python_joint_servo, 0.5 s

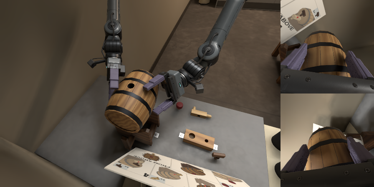R joints -1 12 -36 73 -2 9 -99, 486 -12 1056, 78 57 -27, -4 -39 -92, 94. L joints -16 0 -5 71 -16 33 -125, 443 132 1056, 95 -31 -2, -11 -41 91, 94. Torso joints 786. Base. Camera 703 295 1455, -50 -41 -76, -55 83 -9
right.servo_j([-0.019, 0.209, -0.632, 1.276, -0.028, 0.158, -1.722])
right.gripper.move(0.094)
left.servo_j([-0.281, 0.006, -0.082, 1.234, -0.285, 0.570, -2.185])
left.gripper.move(0.094)
torso.move(0.786)
base.move(0.000, 0.000, 0.000)

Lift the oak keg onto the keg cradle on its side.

right.servo_j([0.015, 0.163, -0.647, 1.185, -0.063, 0.230, -1.692])
left.servo_j([-0.196, 0.016, -0.121, 1.107, -0.330, 0.657, -2.163])
